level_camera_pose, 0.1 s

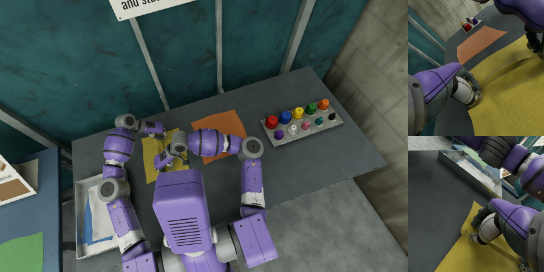R -250 972 343, 0 100 0, -95 0 -30, 18, tips 15 30 125, 23 63 126, 6 64 125, -10 40 66. L -299 975 513, 0 100 0, -95 0 -30, 0, tips 19 -45 121, 23 -59 124, 5 -48 124, -10 -43 56. Base. Camera 989, -7 88 47, 100 8 0
R437743336500600500405500470018t500500500i500500500m500500500r500500500 L425744378500600500405500470000t500500500i500500500m500500500r500500500 B500500500

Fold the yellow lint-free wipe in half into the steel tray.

Rm500500499r500500499 L425745378500600500405500470000t498487494i499506498m500509495r500501500
